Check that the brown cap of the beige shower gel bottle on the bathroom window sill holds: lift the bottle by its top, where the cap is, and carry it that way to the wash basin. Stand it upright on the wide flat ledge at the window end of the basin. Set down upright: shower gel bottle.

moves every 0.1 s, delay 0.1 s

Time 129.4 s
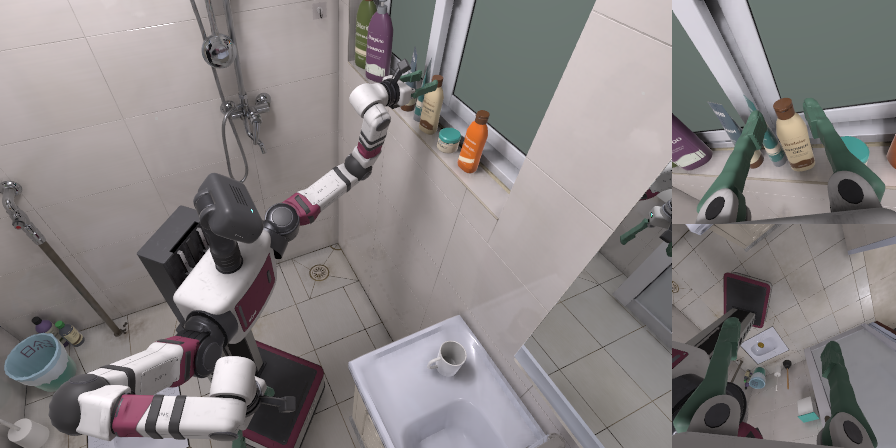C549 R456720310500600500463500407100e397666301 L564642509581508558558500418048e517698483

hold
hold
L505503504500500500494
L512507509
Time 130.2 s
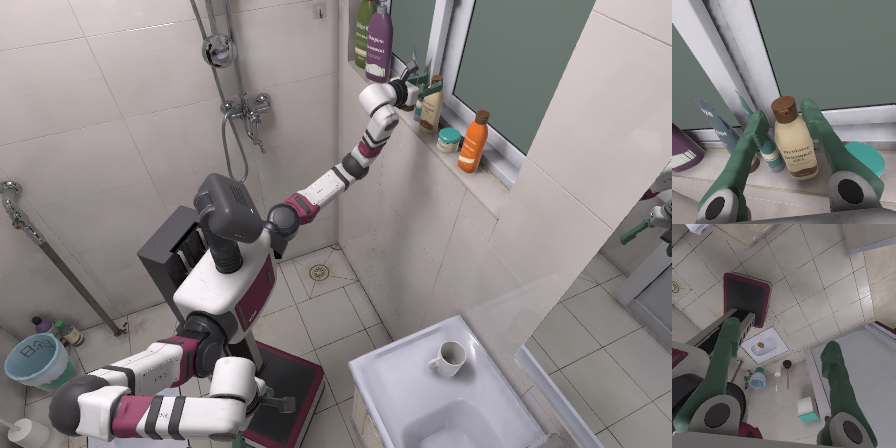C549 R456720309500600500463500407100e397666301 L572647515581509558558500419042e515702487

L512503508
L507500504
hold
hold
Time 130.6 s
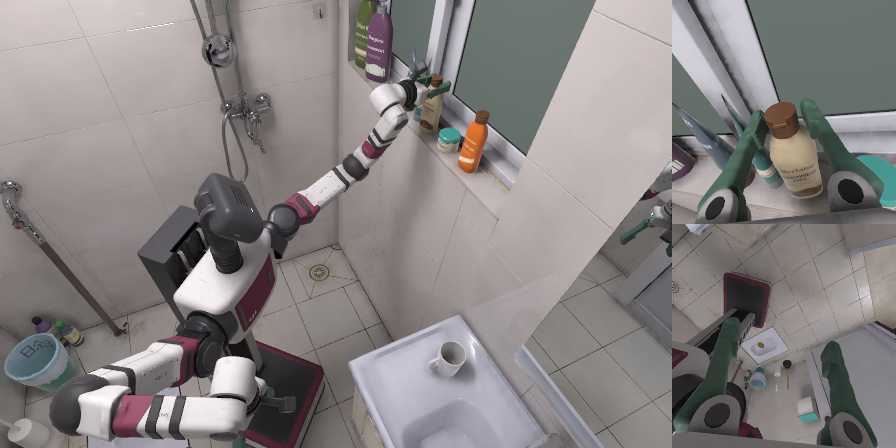C549 R456720309500600500463500407100e397666301 L577648518581509558558500419042e515702486

L500500500
L500500501500500500460
L500500500500500500460
L500500500500500500460
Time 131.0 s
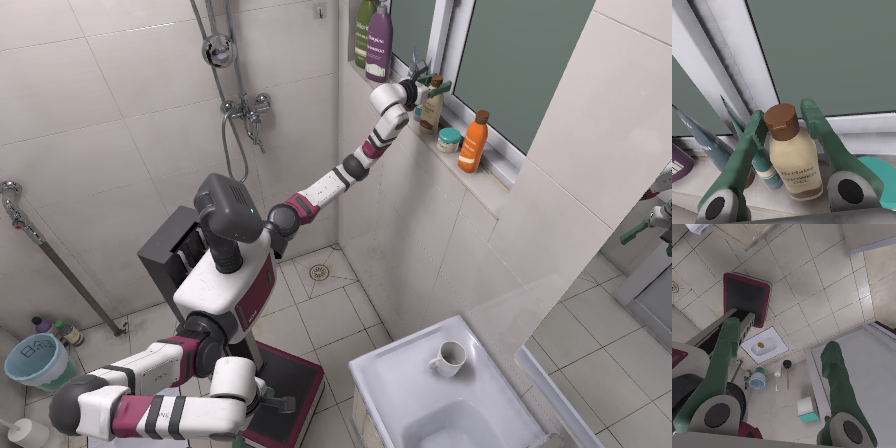C549 R456720309500600500463500407100e397666301 L577648518581509558558500419042e515702486

hold
L500500500500500500460
hold
hold
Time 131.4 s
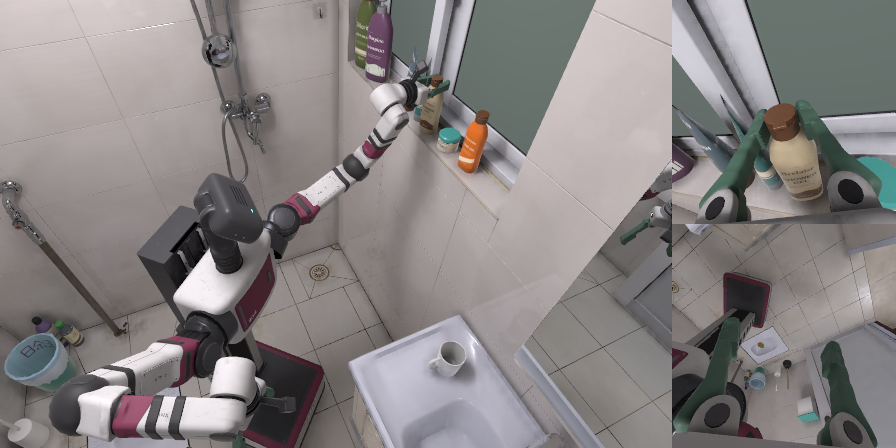C549 R456720309500600500463500407100e397666301 L577648518581508558558500419026e515702486

L500501500
hold
hold
L501498501
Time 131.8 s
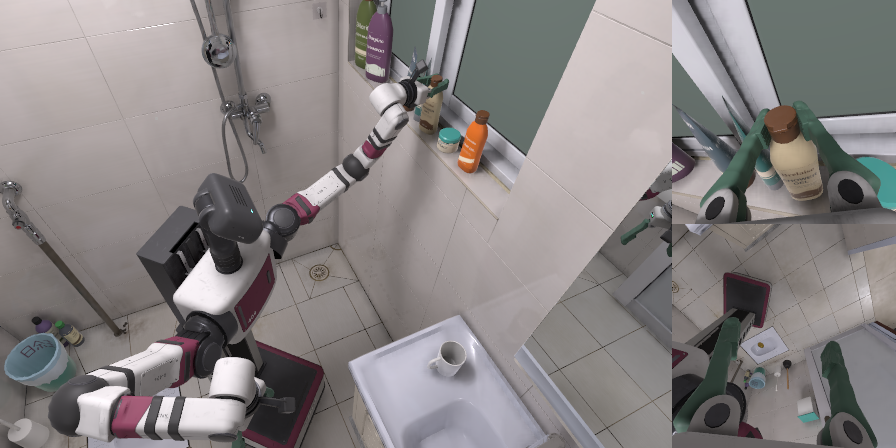C549 R456720309500600500463500407100e397666301 L577648518581508558558500419023e515702486

L501491501
R500500500 L500481500
L499472498
L498470497
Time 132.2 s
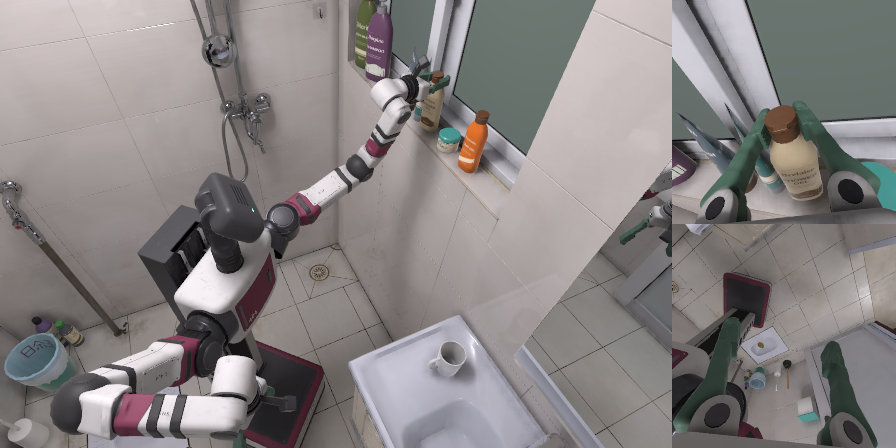C549 R457720310500600500463500407100e397666301 L578643519581509557558500418022e520695477

L497474497
L498483498
L499493500
hold
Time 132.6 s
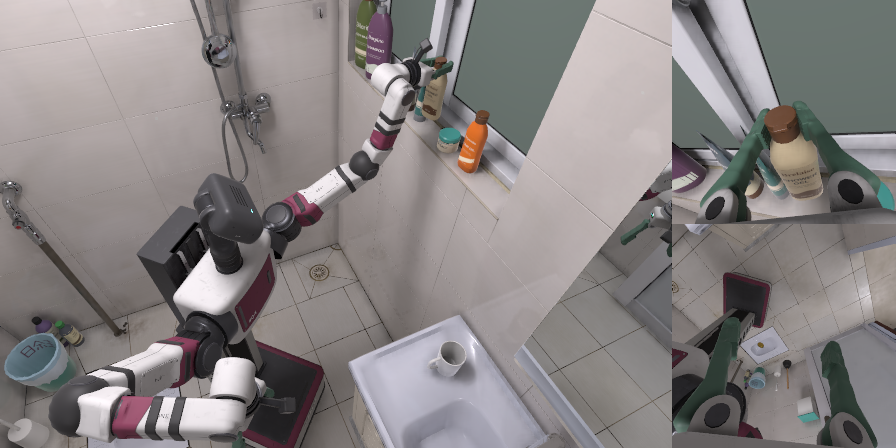C549 R456720309500600500462500407100e397666301 L577634518581509558558500418022e520686470

hold
hold
hold
L498498499
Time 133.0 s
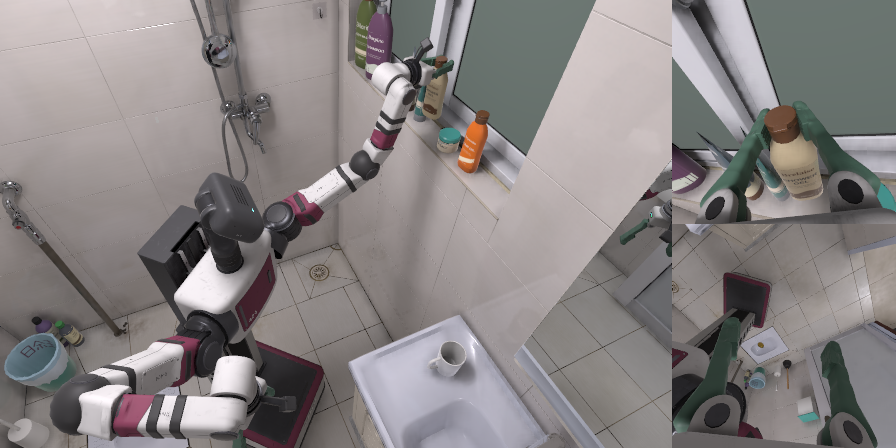C549 R457720309500600500463500407100e397666301 L578634518581509558558500419022e520686470

L497498499
L497498499
hold
hold
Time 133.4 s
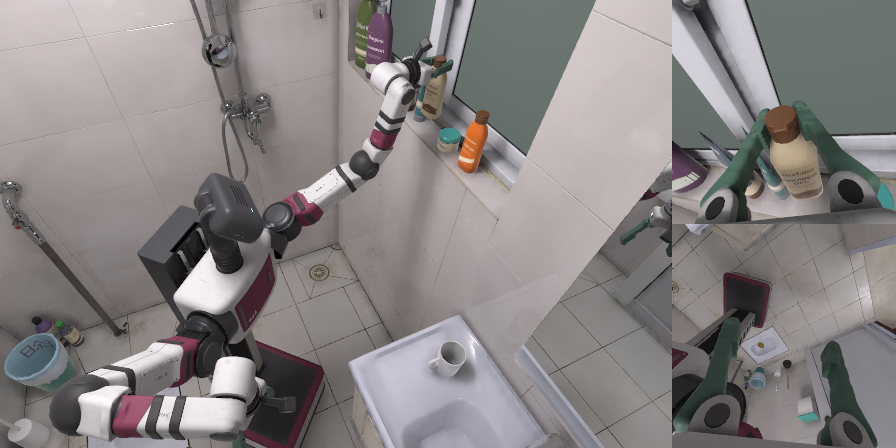C549 R456720309500600500463500407100e397666301 L577634518581509558558500419022e520686470

L497496491500502500500
L495494482500504500500
L493492473500506500500
L492492464500508500500
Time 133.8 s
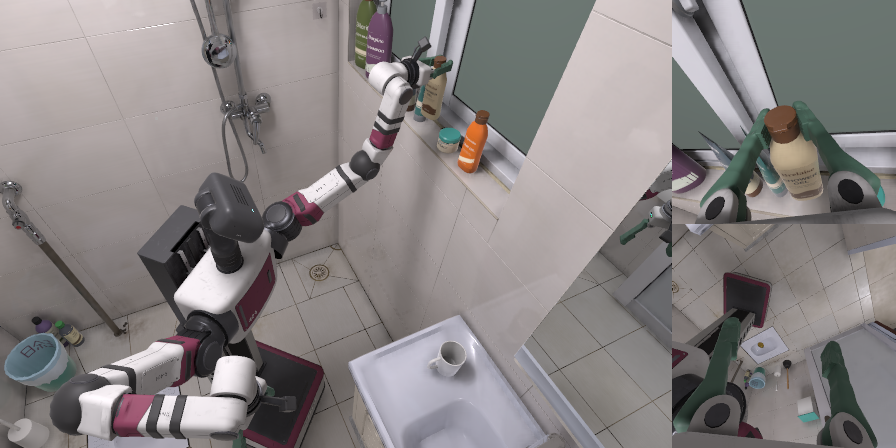C549 R457720309500600500463500407100e397666301 L576632513583509555555500416022e521685468

L494496455500510500500
L497500449501512500500
L501505446501512500500
L504511446500512501500
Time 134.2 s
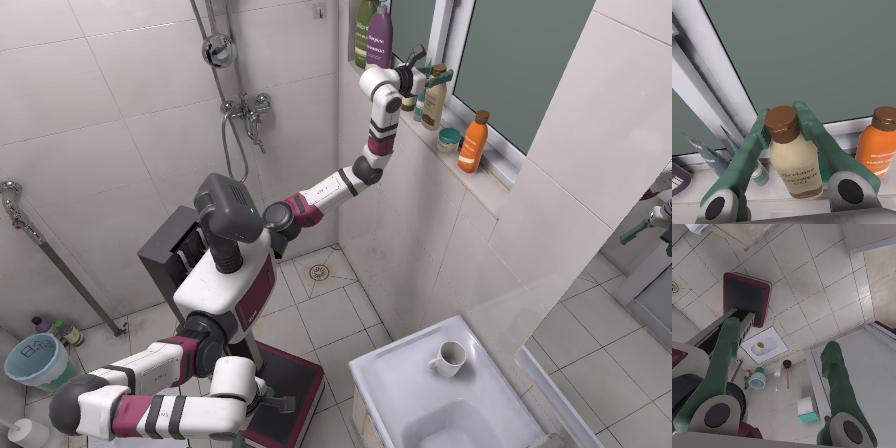C549 R456720309500600500463500407100e397666301 L573631493591508541541500409022e524688463

L506516447500512501500
L507518449500512500500
L508521450500513500500
L508524451500513501500
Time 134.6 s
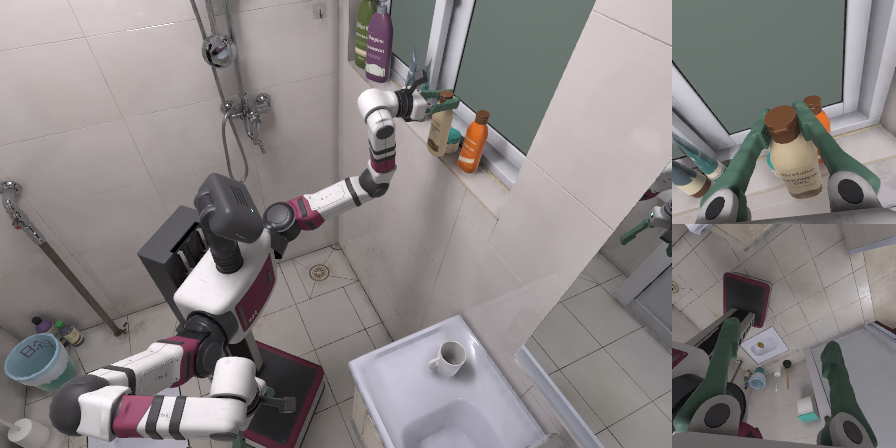C549 R456720309500600500463500407100e397666301 L576639470597508525525500403022e528696457

L508526453500512501500
L507528453500513501500
L505529453500513501500
L504530454500514500500
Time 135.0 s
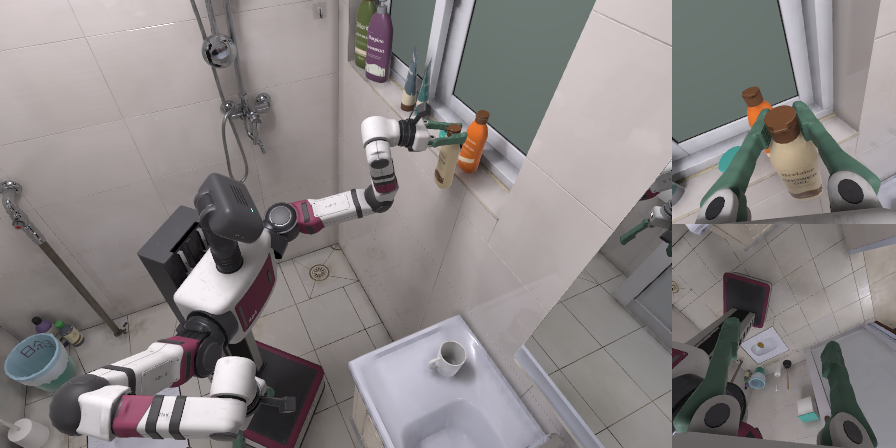C549 R457720309500600500463500407100e397666301 L579651449599508506506500400022e532708452

L503531455500514500500
L502533456500514501500
L500534457500515501500
L499535457500516501500
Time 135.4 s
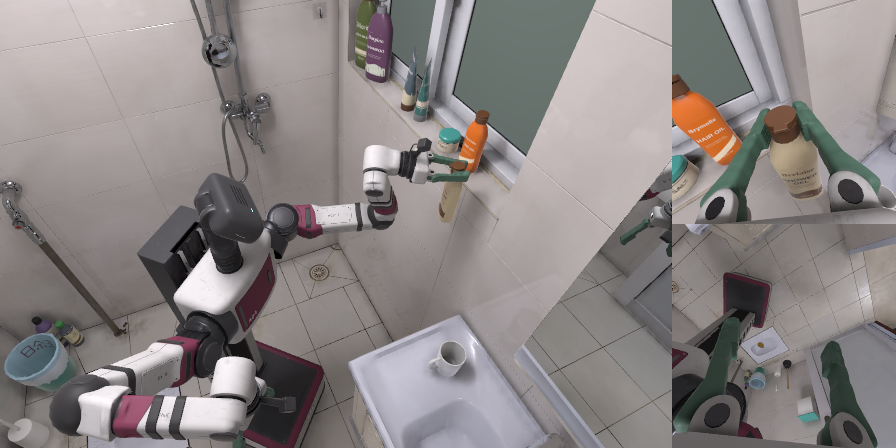C549 R456720309500600500463500407100e397666301 L580665429599508486486500401022e532722447

L497535458500516500500
L496536459500515500500
L495538460501516500500
L494539461501516500500
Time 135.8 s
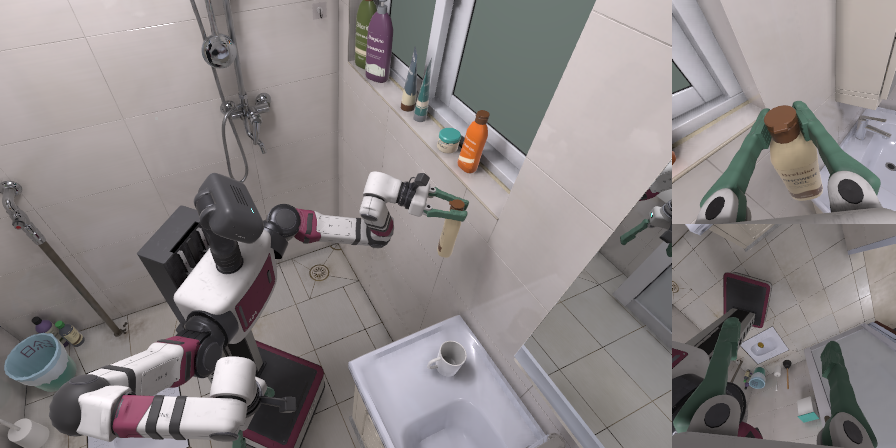C549 R456720309500600500463500407100e397666301 L578681411593508463463500407022e529739442

L492539462500516501500
L491539464500517501500
L489540465500517500500
L487540466500517500500
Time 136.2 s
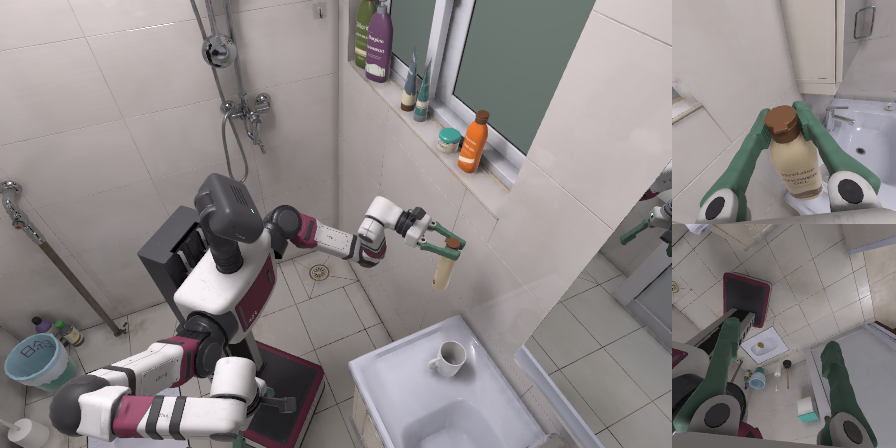C549 R456720309500600500463500407100e397666301 L575699394581508442442500419022e521756437

L486540466500517501500
L485540466500517501500
L483540467500517500500
L482540468501517500500
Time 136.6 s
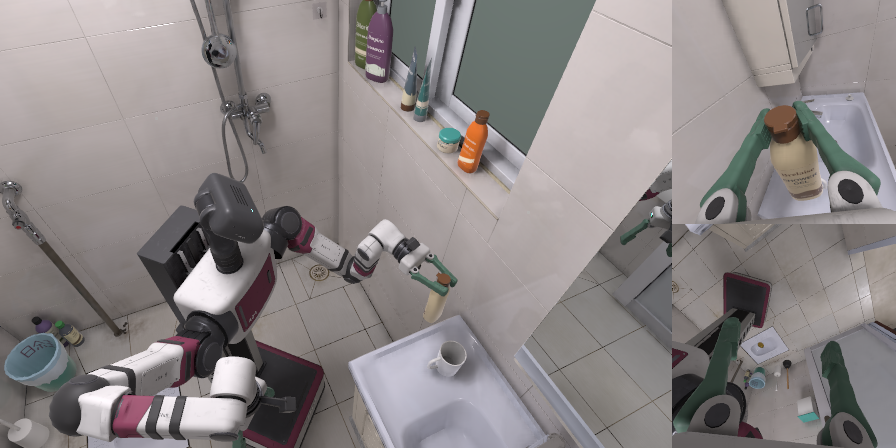C549 R456720309500600500463500407100e397666301 L569717379564508423423500436022e509770432

L480540469501516500500
L479540470500516501500
L478540470500516501500
L478541472501516500500
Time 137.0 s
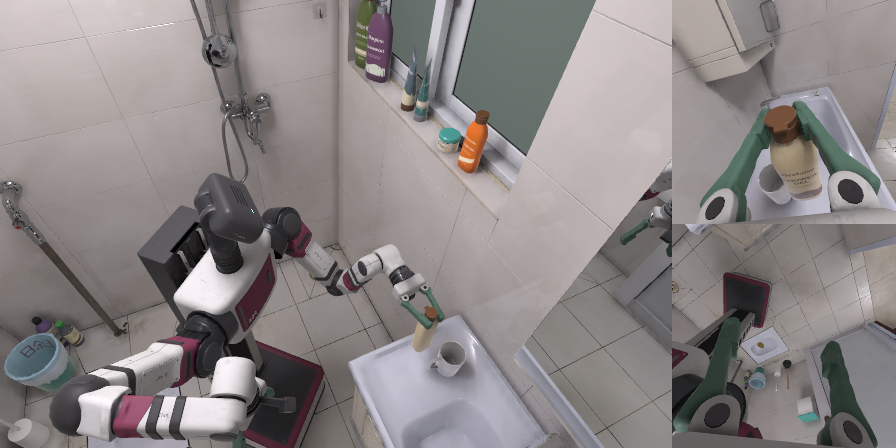C549 R456720309500600500463500407100e397666301 L560735365544508410410500456022e497778427

L480543475501514500500
L482544479501512500500
L486541485501509500500
L490537490501507501500
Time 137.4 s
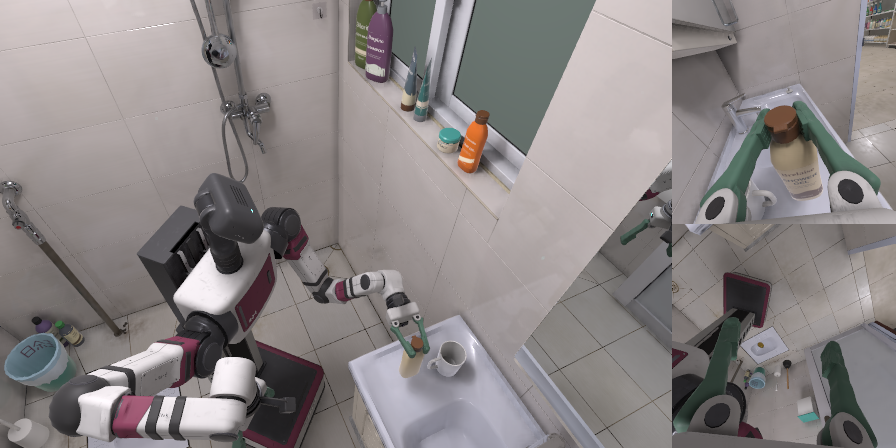C549 R456720309500600500463500407100e397666301 L552754354526508404403500474022e487783425

L494529495
L497521498501502500500
L499514500
L500509500
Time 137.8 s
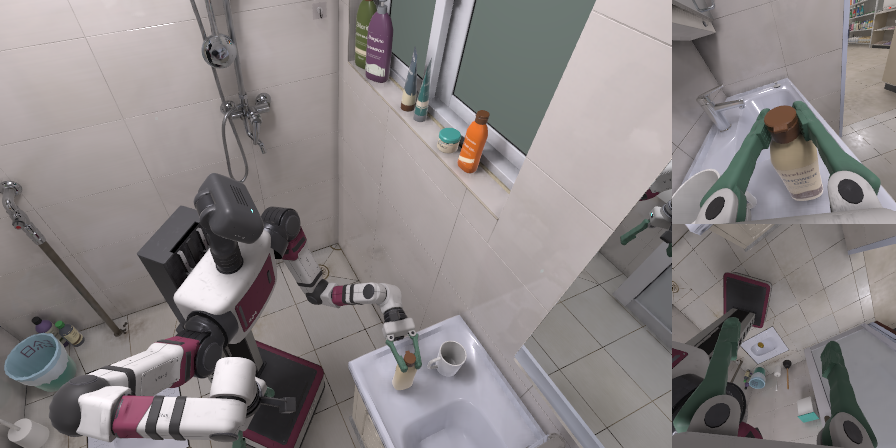C549 R456720309500600500463500407100e397666301 L550766352520509402402500479022e484784426

L499505500
hold
hold
hold
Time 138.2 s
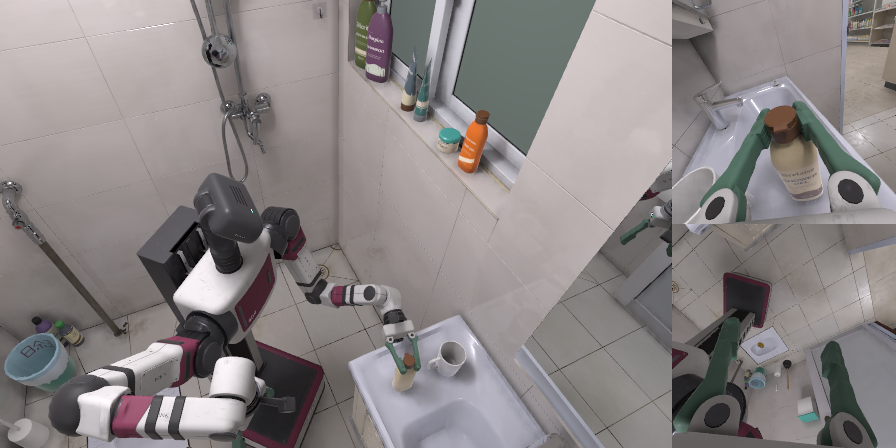C549 R456720309500600500463500407100e397666301 L550767352520508402402501480022e484785426

L500501501500500501525
L500500501500500501533
hold
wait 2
L500499500
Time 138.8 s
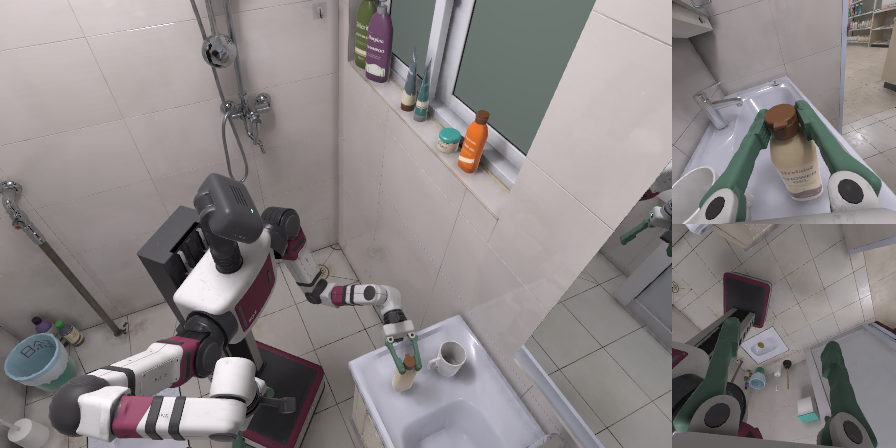C549 R456720309500600500463500407100e397666301 L549767352520509402402500480036e484785427

hold
hold
L500500500
L500500501500500500514
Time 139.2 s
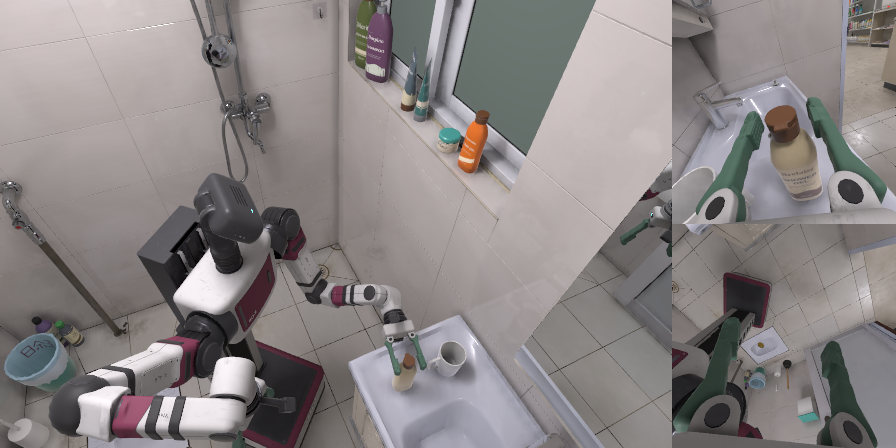C549 R456720309500600500463500407100e397666301 L550767352520509402402500480056e484785426

L499500506
L497499512
L495497520
L494494528
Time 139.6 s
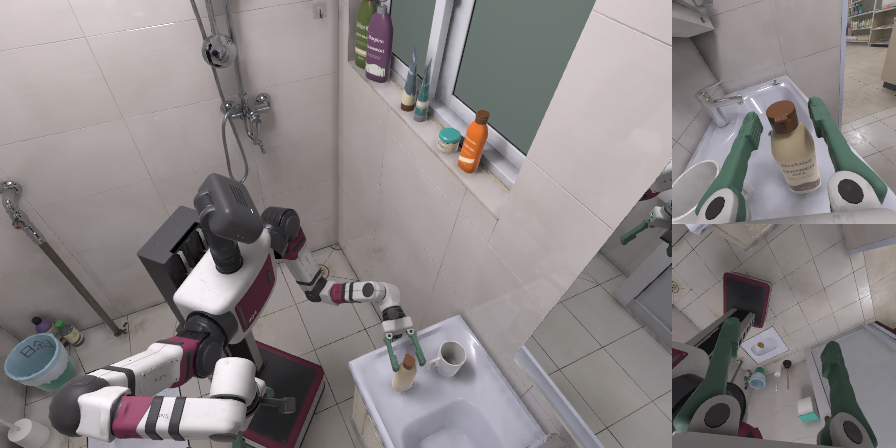C549 R456720309500600500463500407100e397666301 L548766357521509403402500479067e483786431

L494490532
L493486532
L493482528
L495479524
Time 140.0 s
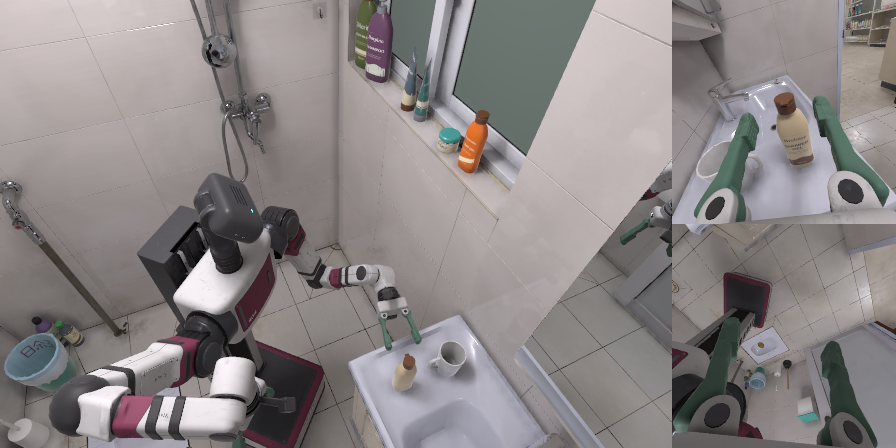C549 R456720309500600500463500407100e397666301 L546760371521509403402500479070e484786447

L496482517
L497487510
L499493504
L500498501
